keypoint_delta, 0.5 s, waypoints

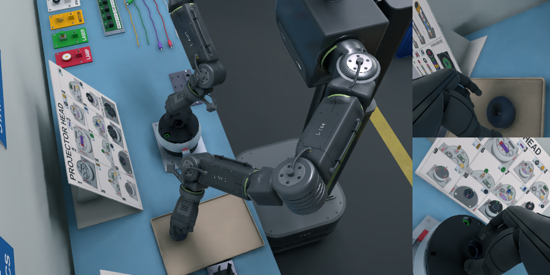R -87 1085 774, -1 100 -2, -99 -2 -16, 22, tips 13 15 104, 13 60 106, 5 38 52, -8 35 47, -18 35 43. L -72 1149 472, 0 100 0, 39 0 92, 41, tips 12 -3 105, 13 -76 105, 5 -37 62, -8 -33 56, -18 -33 50. Base. Camera 1202, 0 83 55, 100 0 0

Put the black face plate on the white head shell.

R500511500484500497515500502t501509499i501491498m500500500r500499501l501499501 L500500500502500504498500496t500500500i500500500m500500500r500500500l500500500 B500500500
